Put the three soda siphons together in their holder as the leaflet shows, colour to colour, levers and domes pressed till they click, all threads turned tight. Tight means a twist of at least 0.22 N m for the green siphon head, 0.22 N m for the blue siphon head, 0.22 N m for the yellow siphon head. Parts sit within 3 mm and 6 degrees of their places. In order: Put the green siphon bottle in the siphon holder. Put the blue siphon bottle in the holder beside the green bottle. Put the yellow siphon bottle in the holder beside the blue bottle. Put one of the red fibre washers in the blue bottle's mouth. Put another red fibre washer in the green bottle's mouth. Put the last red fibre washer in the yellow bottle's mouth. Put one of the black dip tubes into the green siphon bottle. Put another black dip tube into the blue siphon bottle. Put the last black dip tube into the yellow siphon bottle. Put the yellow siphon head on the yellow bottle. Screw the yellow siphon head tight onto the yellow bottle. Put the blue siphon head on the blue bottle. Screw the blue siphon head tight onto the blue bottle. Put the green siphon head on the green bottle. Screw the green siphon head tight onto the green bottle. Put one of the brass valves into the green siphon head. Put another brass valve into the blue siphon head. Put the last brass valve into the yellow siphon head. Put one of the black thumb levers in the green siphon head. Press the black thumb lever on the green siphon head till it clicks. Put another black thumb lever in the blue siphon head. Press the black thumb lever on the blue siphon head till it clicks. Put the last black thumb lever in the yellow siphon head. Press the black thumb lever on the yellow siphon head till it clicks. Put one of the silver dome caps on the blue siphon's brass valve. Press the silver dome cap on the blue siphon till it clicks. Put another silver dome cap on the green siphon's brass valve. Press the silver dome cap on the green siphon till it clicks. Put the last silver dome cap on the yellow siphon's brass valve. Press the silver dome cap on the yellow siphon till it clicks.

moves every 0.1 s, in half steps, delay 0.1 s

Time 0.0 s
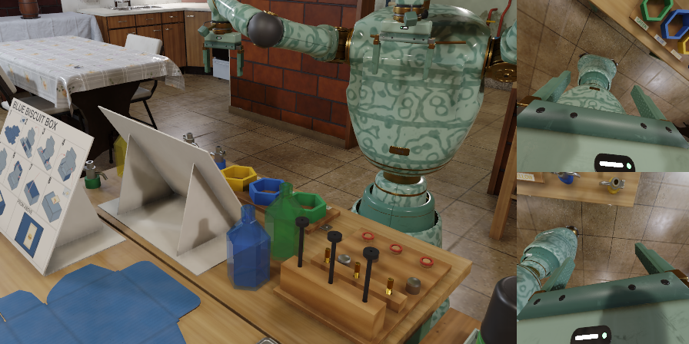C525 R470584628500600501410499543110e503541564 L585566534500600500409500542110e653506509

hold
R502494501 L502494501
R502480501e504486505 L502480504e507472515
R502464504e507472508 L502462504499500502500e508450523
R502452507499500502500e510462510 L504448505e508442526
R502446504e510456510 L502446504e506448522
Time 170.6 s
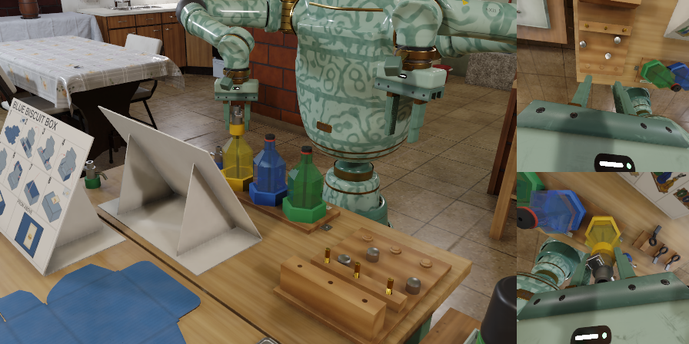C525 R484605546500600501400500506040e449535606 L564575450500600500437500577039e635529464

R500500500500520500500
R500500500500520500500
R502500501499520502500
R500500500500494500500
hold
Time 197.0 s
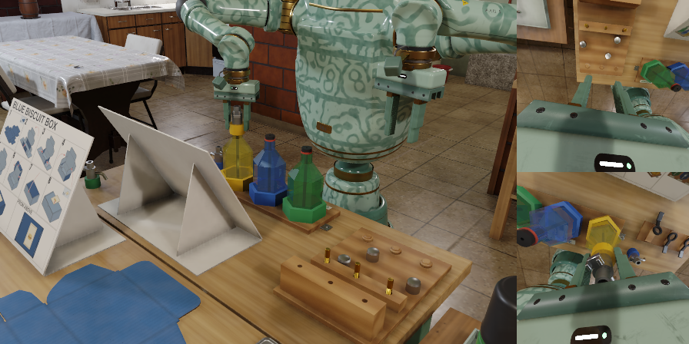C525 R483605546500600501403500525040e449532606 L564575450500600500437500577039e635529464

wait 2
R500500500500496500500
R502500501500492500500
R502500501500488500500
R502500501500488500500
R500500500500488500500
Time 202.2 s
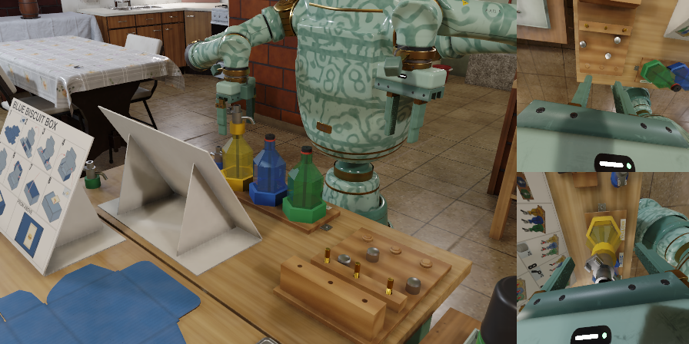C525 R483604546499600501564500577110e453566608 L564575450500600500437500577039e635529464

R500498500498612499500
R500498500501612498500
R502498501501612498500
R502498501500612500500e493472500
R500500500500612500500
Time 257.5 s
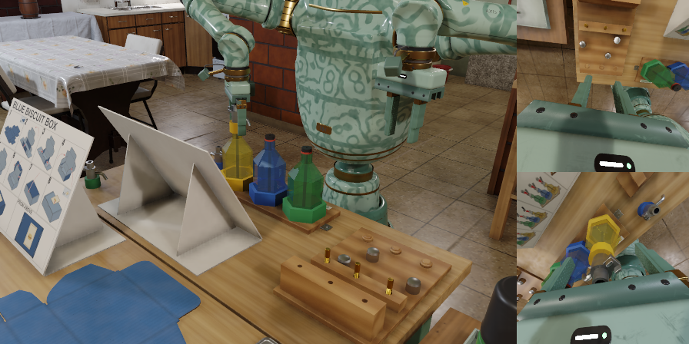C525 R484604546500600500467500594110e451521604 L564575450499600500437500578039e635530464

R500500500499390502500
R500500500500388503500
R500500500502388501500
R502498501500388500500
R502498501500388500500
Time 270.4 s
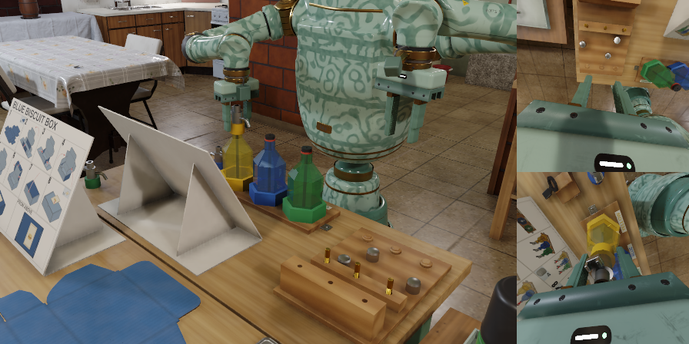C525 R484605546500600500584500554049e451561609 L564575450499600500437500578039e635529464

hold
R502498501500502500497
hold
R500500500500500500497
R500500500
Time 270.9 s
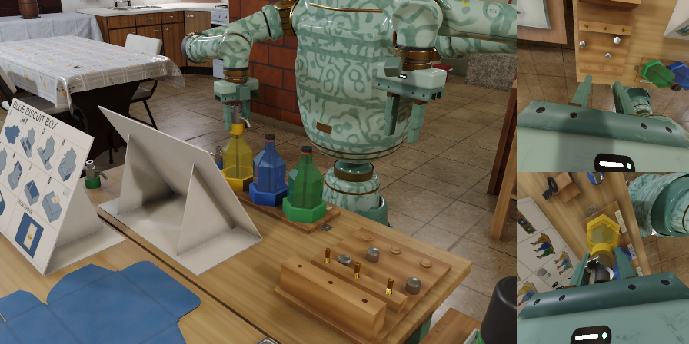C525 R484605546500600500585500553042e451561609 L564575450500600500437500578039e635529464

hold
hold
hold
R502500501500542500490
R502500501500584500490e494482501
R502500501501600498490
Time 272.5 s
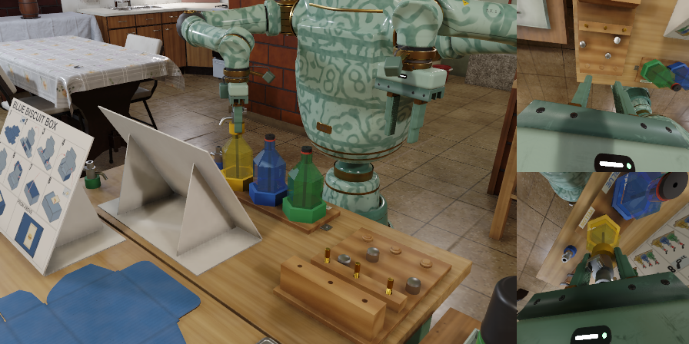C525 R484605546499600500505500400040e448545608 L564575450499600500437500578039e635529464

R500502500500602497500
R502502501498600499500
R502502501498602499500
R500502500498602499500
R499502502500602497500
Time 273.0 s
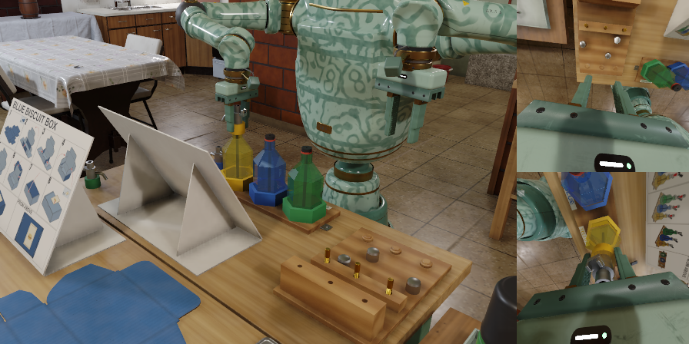C525 R484605546500600500422500437040e448538607 L564575450499600500437500578039e635529464

R500502503498600499500e502482497
R500502503500594500500
R500502503501566498500
R500502503501536498500
R502502501500522500500
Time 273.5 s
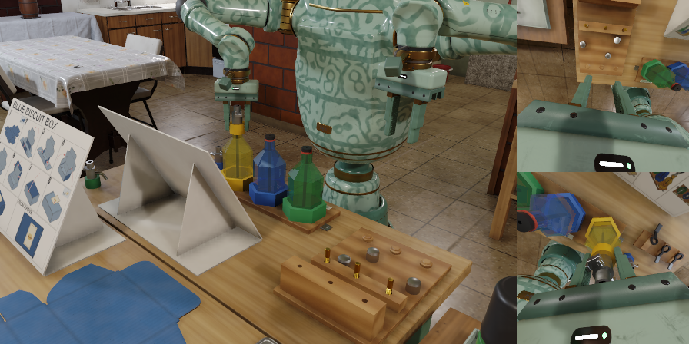C525 R483605546500600500400500509040e449532606 L564575450499600500437500578039e635529464

R502502501500520500500
R500502503500520500500
R500502503500518500500
R500502503500520500500
R500500500500496500500
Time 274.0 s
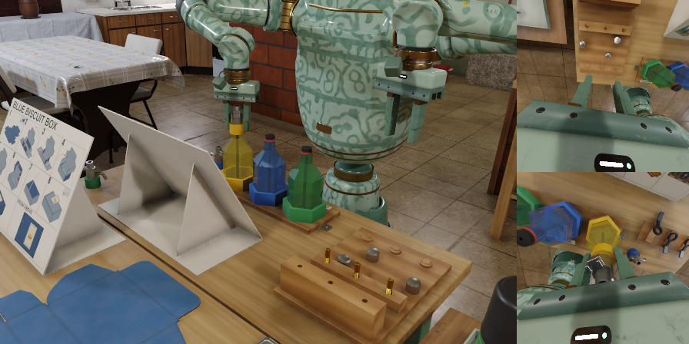C525 R483605546500600500404500527040e449530606 L564575450499600500437500578039e635529464

hold
hold
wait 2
R500498503499494502500
R500498503499490502500
R499500502500488500500
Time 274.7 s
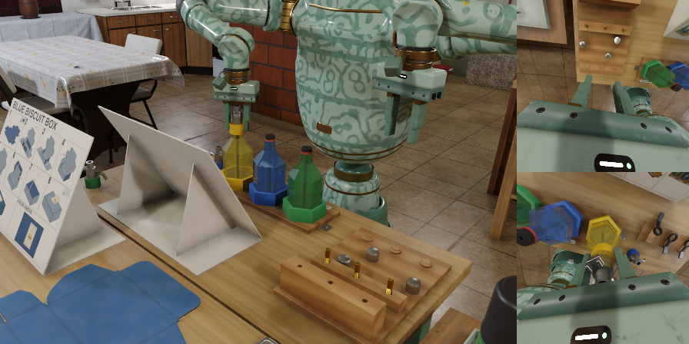C525 R484605546500600500403500524040e449530606 L564575450499600500437500578039e635529464

R499500502500486500500
R500500503500484500500
R502500501500484500500
R502500501500484500500
R502500501500484500500
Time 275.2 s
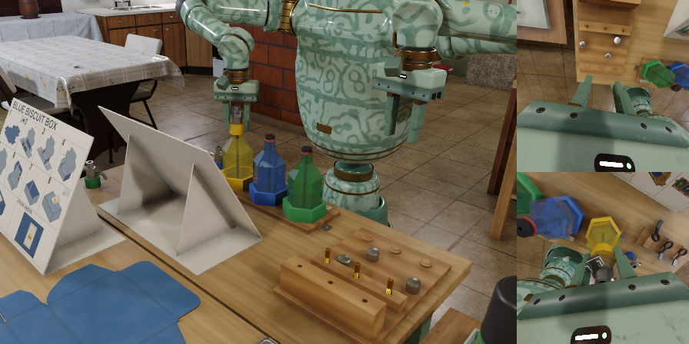C525 R483605546500600500401500512040e449531606 L564575450500600500437500578039e635529464

R500498503500480500500
R499498502500472500500
R499498502502446501500
R500498500500420503500
R500498503500406503500
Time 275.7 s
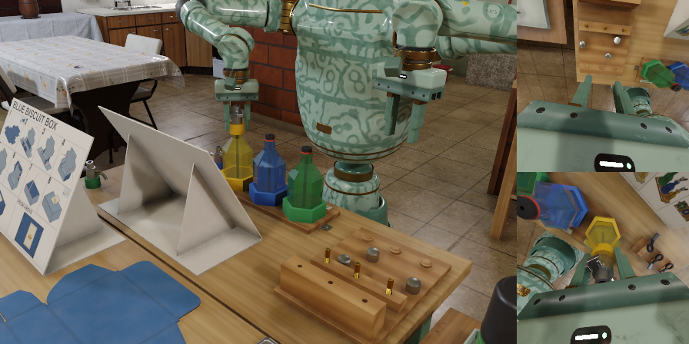C525 R483605546500600500401500483040e449533607 L564575450500600500437500578039e635529464

R499498502499402502500
R499498502499402502500
R499498502500410503500
R500498500500444503500
R500498500499480502500
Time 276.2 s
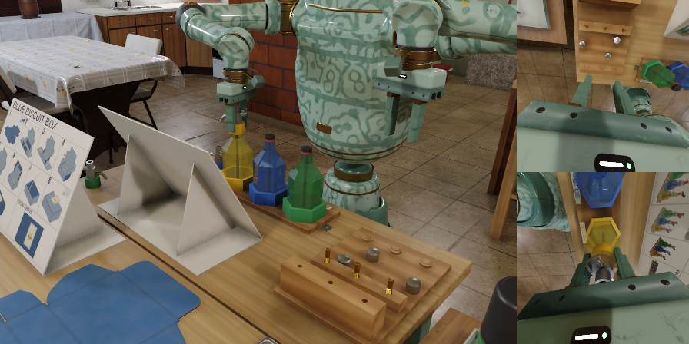C525 R484605546500600500450500413040e448540608 L564575450499600500437500578039e635529464

R499498502499496502500
hold
R500498500499500502510
R500498500499500502504
R500500500500500500525
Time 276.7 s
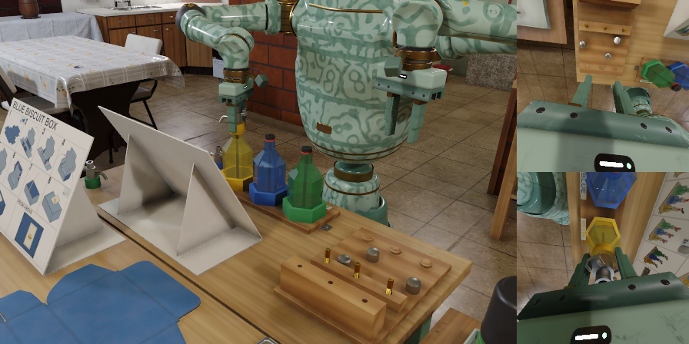C525 R483605546500600500458500409050e448540608 L564575450499600500437500578039e635529464

hold
hold
hold
hold
R498498496
R496498492
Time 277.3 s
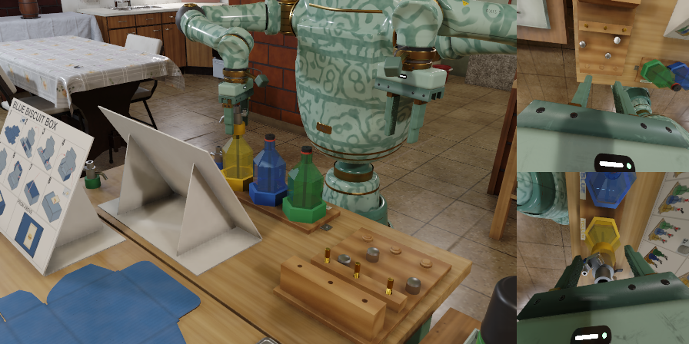C525 R483605546500600500458500409075e448541608 L564575450500600500437500578039e635529464

hold
hold
hold
hold
R500500500499500502469
hold
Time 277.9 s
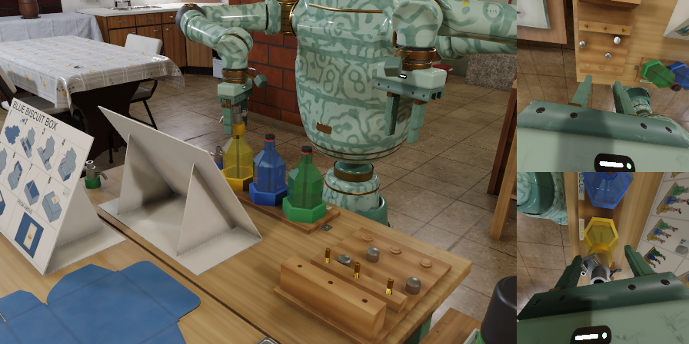C525 R483605545500600500458500409075e448541607 L564575450500600500437500578039e635529464

hold
hold
R500498500500500500531
hold
hold
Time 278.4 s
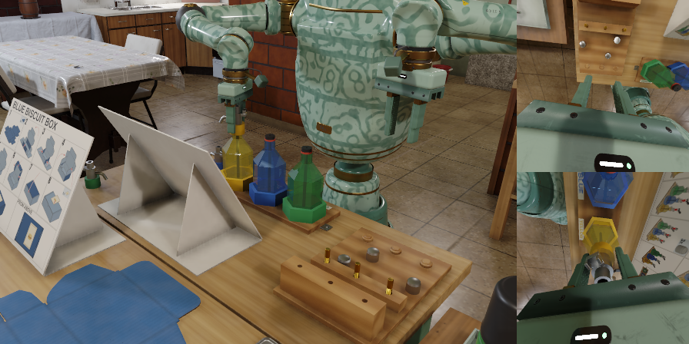C525 R483605545499600499458499409053e448540607 L564575450500600500437500578039e635529464

R502500501
R502500501500500500469
hold
hold
hold
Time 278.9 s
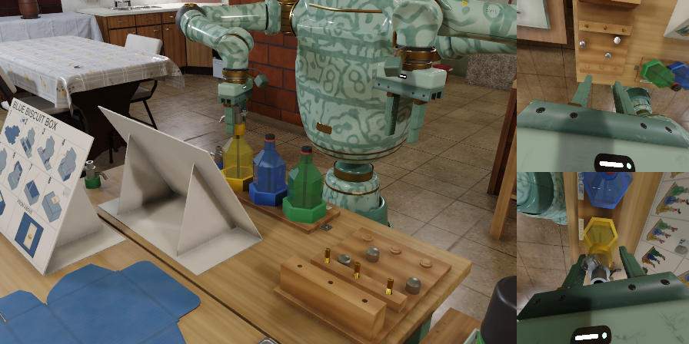C525 R483605545499600500459499409044e448540607 L564575450500600500437500578039e635529464

R500498500500500500530
hold
hold
R500500500
R500500500500500500469
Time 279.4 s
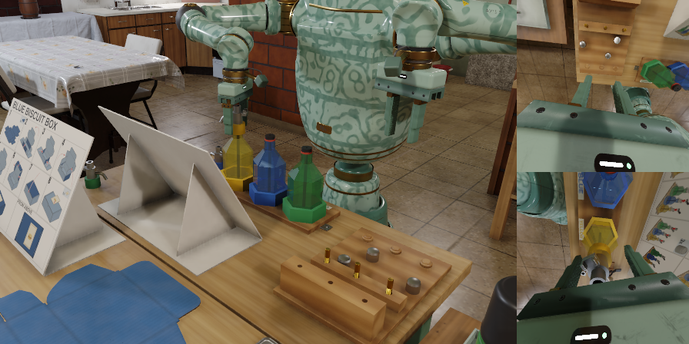C525 R483605545499600500459499409075e448540607 L564575450500600500437500578039e635529464

hold
hold
hold
R500500500500500500531
hold
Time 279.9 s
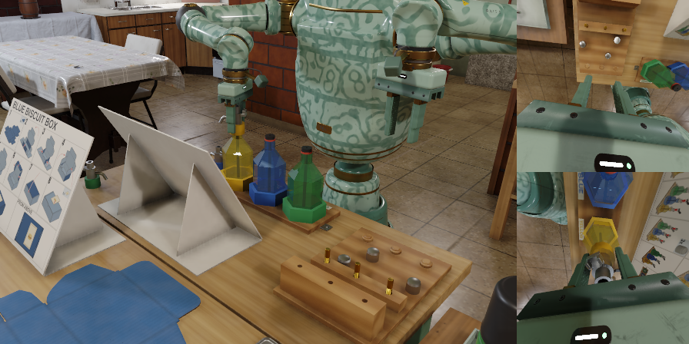C525 R483605545500600500459500409044e448540607 L564575450500600500437500578039e635529464

hold
R502498501
hold
hold
hold
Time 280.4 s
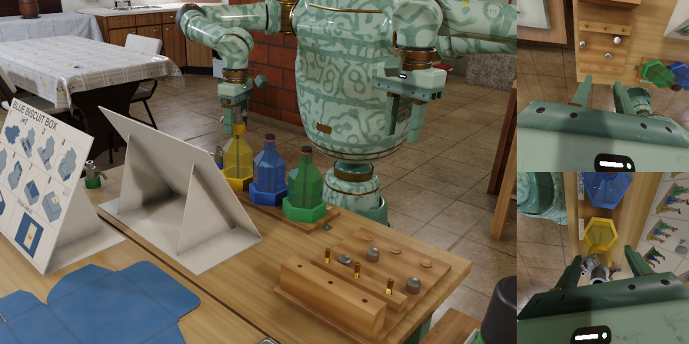C525 R483605545500600500459500409075e448540607 L564575450500600500437500578039e635529464

R502500504500490500500
R502500507500478500500
R503500510500474500500
R504498508500474500500
R504498508500474500500
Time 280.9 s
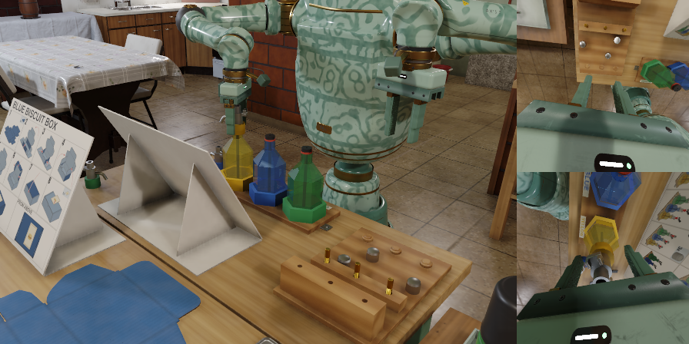C525 R483605546500600500471500404075e448541608 L564575450500600500437500578039e635529464

R504500508500474500500
R502500504500484500500
hold
hold
R502500501500500500471
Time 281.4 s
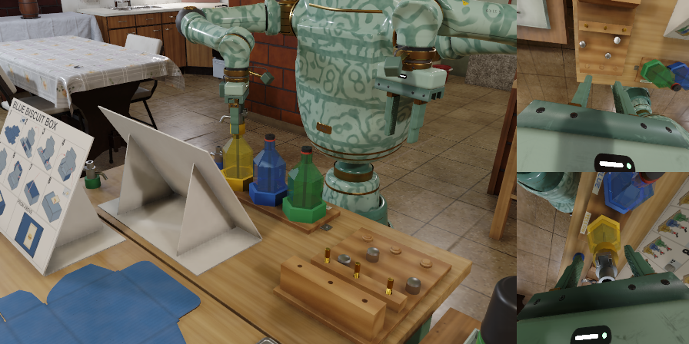C525 R484605547500600500487500401075e448543609 L564575450500600500437500578039e635529464

hold
hold
hold
R499500502500500500529
hold
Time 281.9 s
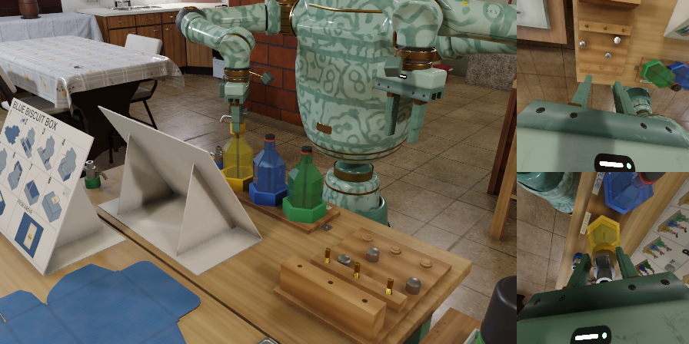C525 R484605547500600500487500401046e448543609 L564575450500600500437500578039e635529464

hold
R502498501
R502498501500500500471
hold
hold
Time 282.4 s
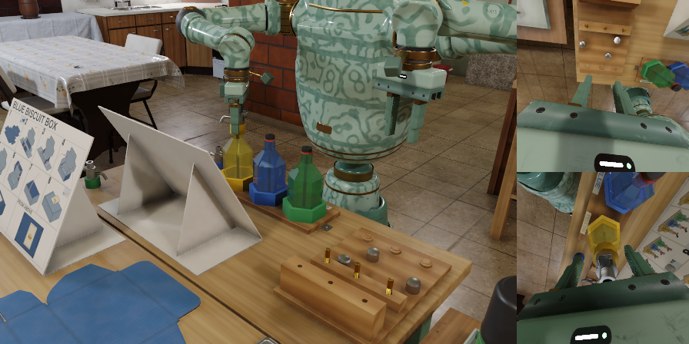C525 R484605547500600500487500401063e448543609 L564575450500600500437500578039e635529464

hold
R502500501500500500529
hold
hold
hold
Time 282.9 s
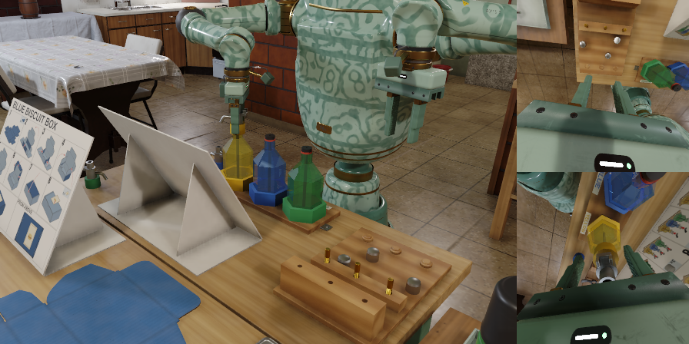C525 R484605547500600500487500401075e448543609 L564575450500600500437500578039e635529464

R500498500500500500470
hold
hold
hold
R500500503500500500530
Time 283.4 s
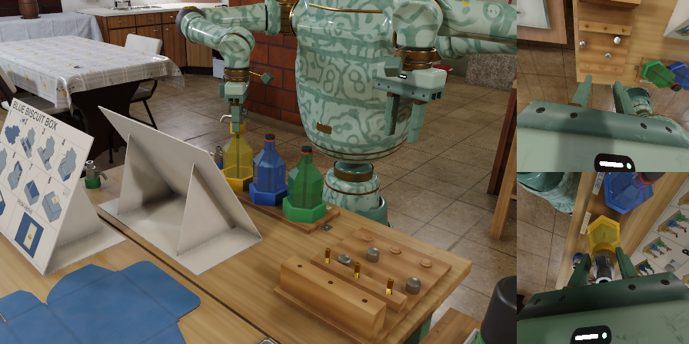C525 R484605547500600500487500401045e448542609 L564575450500600500437500578039e635529464

hold
hold
R500500500
hold
hold
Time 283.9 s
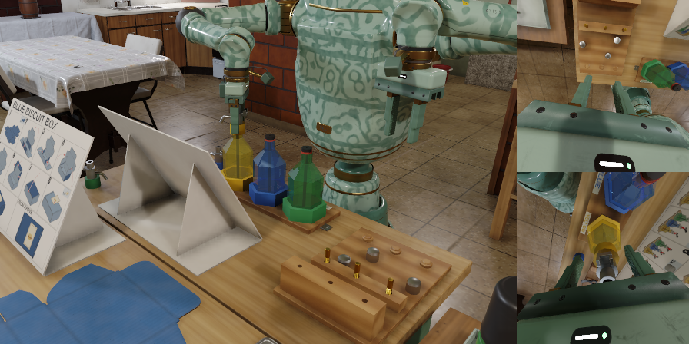C525 R484605547500600500487500401075e448543609 L564575450500600500437500578039e635529464

hold
R502498501500514500500
R502498501500526500500
R503500500500528500500
R503500500501530498500
R500498500501530498500
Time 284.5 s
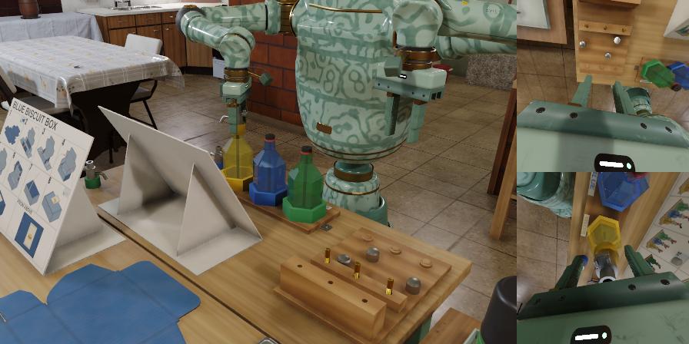C525 R484605547500600500473500404075e448541609 L564575450500600500437500578039e635529464

R500498500500526500500
R502500501500516500500
hold
hold
R500498500500500500470
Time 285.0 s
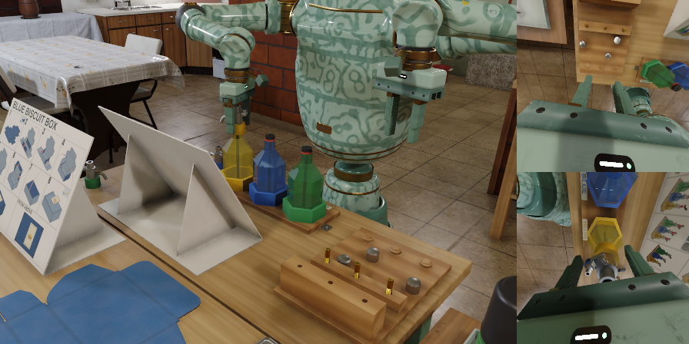C525 R484605547500600500455500410075e448540608 L564575450500600500437500578039e635529464

hold
hold
hold
R502500501500500500530
hold
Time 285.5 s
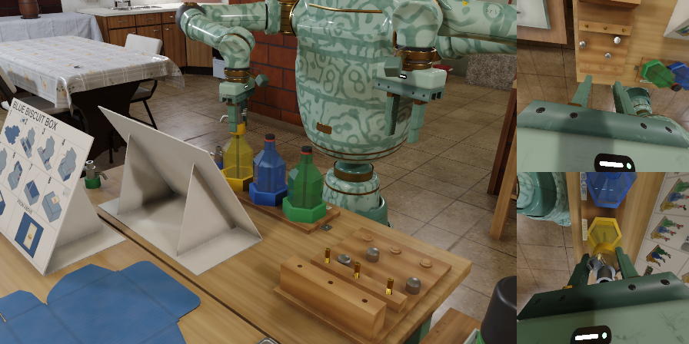C525 R484605547500600500455500411045e448540608 L564575450500600500437500578039e635529464

hold
hold
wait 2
R500498503
R501500506499500502500
R499500504
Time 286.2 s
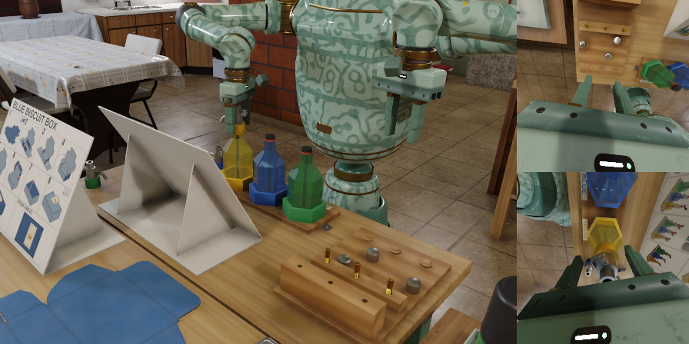C525 R484605547500600500455500411075e448540608 L564575450500600500437500578039e635529464

hold
hold
R502498501500500500469
hold
hold
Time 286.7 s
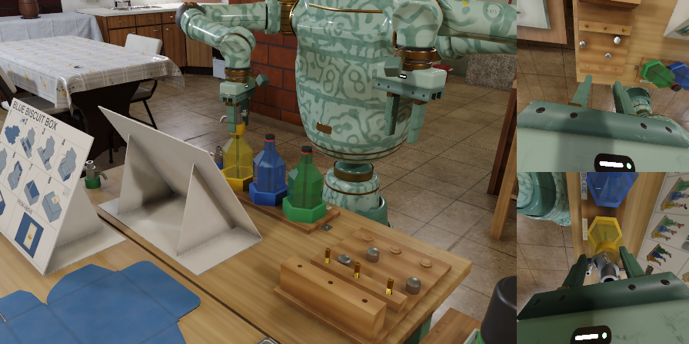C525 R484605547500600500455500411045e448540609 L564575450500600500437500578039e635529464

hold
R502500501500500500530
hold
hold
hold
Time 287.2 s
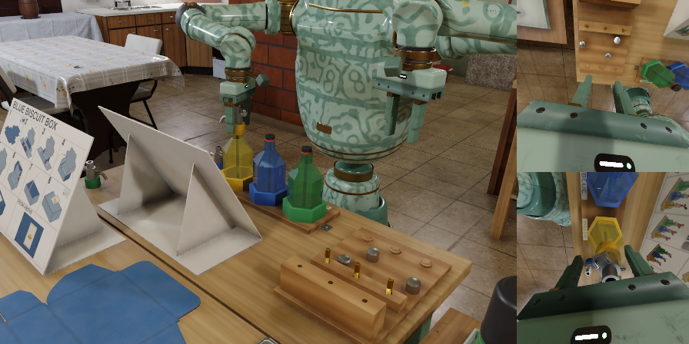C525 R484605547500600500455500411074e448540609 L564575450500600500437500578039e635529464

R500500500500500500470
hold
hold
hold
R500498503500500500530
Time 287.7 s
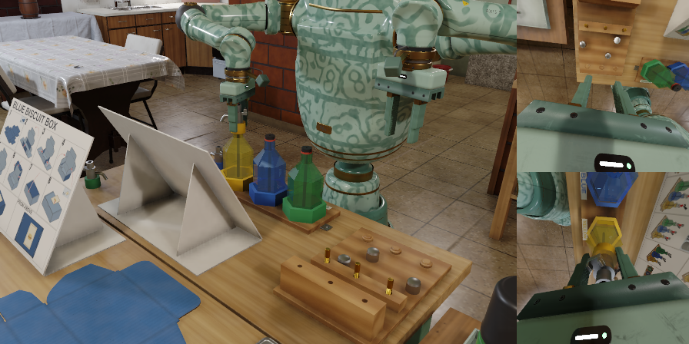C525 R484605547500600500455500411045e448540608 L564575450500600500437500578039e635529464

hold
hold
hold
R500500500500500500470
hold
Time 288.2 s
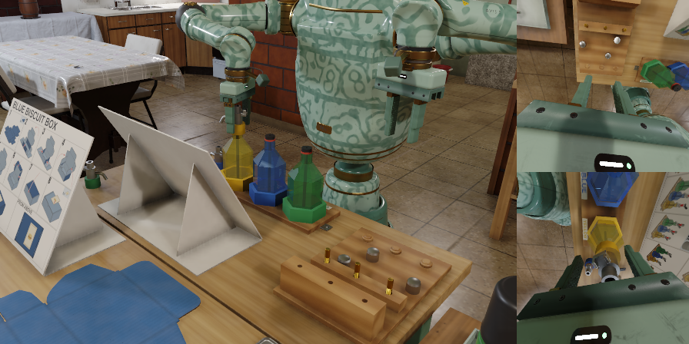C525 R484605548500600500455500411075e448540609 L564575450500600500437500578039e635529464

hold
hold
R502498501500500500530
hold
hold
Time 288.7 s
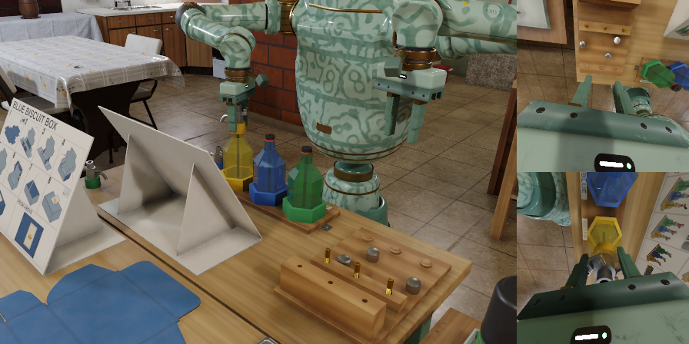C525 R484605547500600500455500411065e448540609 L564575450500600500437500578039e635529464

hold
R500500500
hold
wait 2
R500500497
R498500496500500500481
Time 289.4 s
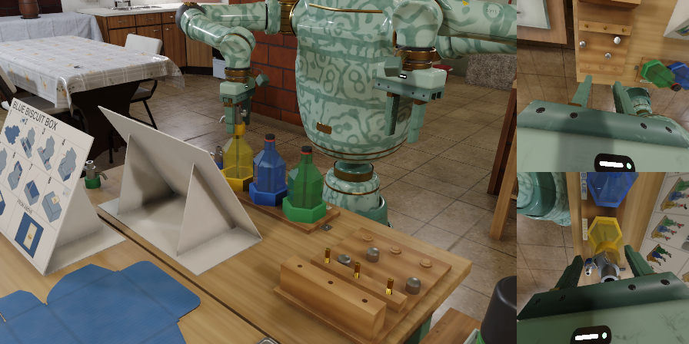C525 R484605547500600500455500411075e448540609 L564575450500600500437500578039e635529464

R498498493
R498498493
hold
hold
R500500500500500500492
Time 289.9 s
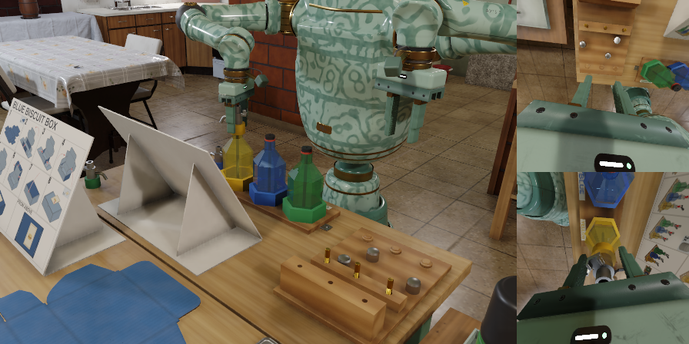C525 R484605546500600500455500411056e448540608 L564575450500600500437500578039e635529464

hold
hold
hold
R500498503500500500497
hold
R500498500500500500497
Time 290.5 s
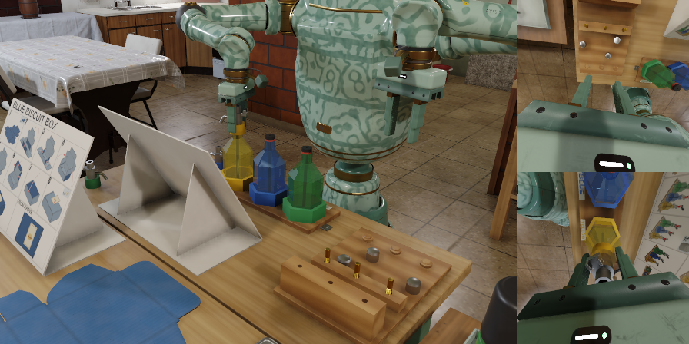C525 R484605546500600500455500411045e448540608 L564575450500600500437500578039e635529464

hold
R500500500500500500497
hold
hold
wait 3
R502500501500504500490
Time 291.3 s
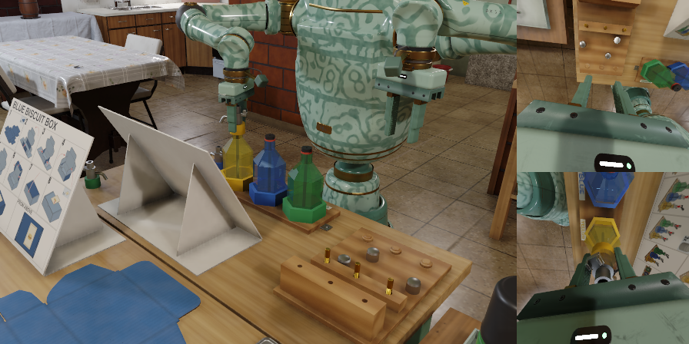C525 R483605546500600500455500411040e448540607 L564575450500600500437500578039e635529464

R502500501500508500490
R502500501500510500490
R502500501500512500500e499506502
R502500501500512500500
R500500500500514500500
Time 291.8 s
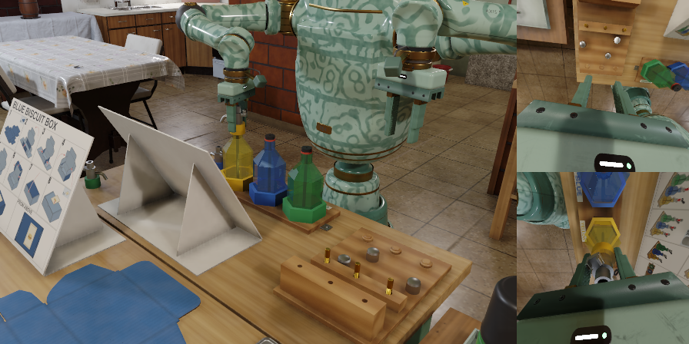C525 R484605546500600500448500415040e448540607 L564575450500600500437500578039e635529464

R500500500500514500500
R500500500500516500500
R500500500500520500500
R500500500500528500500
R500500500500552500500
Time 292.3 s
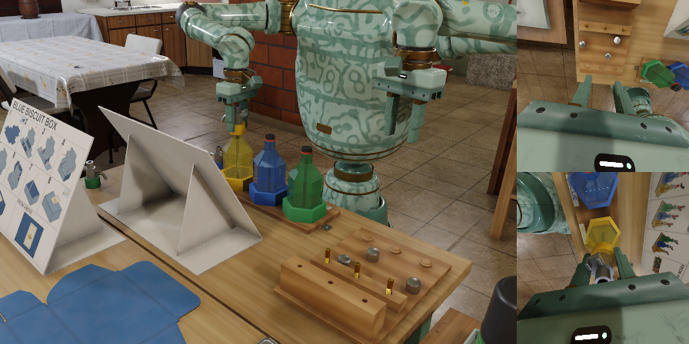C525 R484605546500600500435500424040e448539607 L564575450499600500437500578039e635530464

R500500500500578500500
R500500500500592500500
R500500500500588500500
R500500500500556500500
hold
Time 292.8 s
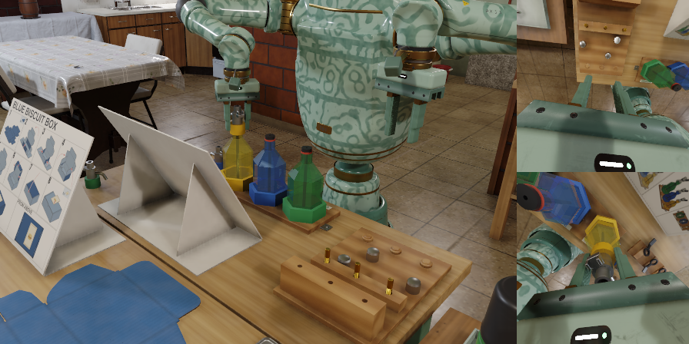C525 R484605546499600500401500485040e449533606 L564575450500600500437500578039e635530464

hold
hold
R500500500498522499500
R500500500498544499500
R500500500500540500500
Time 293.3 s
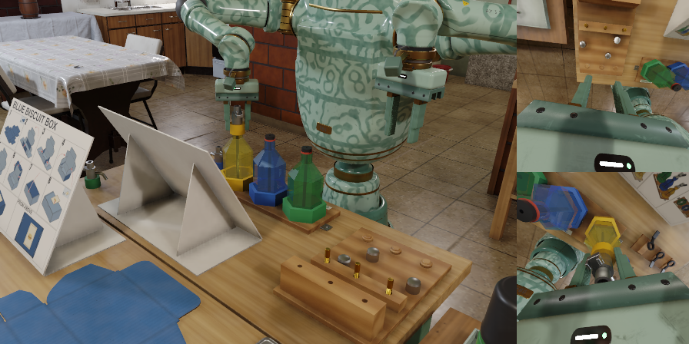C525 R484605546500600500400500499040e449532606 L564575450499600500437500578039e635530464

R500500500500526500500
R500500500498520499500
R500500500498520499500
R500500500500520500500
R500500500500520500500
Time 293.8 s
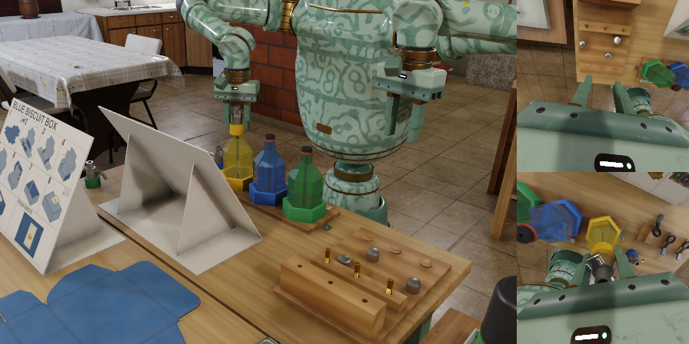C525 R484605546499600500403499523040e449530605 L564575450500600500437500578039e635530464

R500500500498516499500
R500500500500494500500
hold
hold
hold
